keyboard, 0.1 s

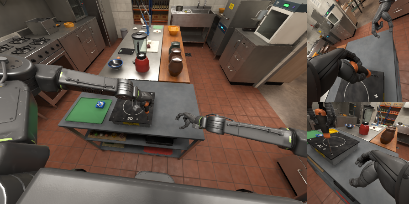R 151 548 276, -52 85 -8, -15 -1 99, 44, tips 12 11 104, 20 67 105, 5 68 105, -8 34 55, -18 33 50. L -37 470 337, -3 100 -2, -81 -4 -59, 24, tips 13 -19 104, 20 -55 105, 6 -57 104, -9 -36 47, -18 -35 43. Base. Head 6 51. Camera 721, 0 78 62, 100 0 0

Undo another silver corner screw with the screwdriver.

L> q10 x15
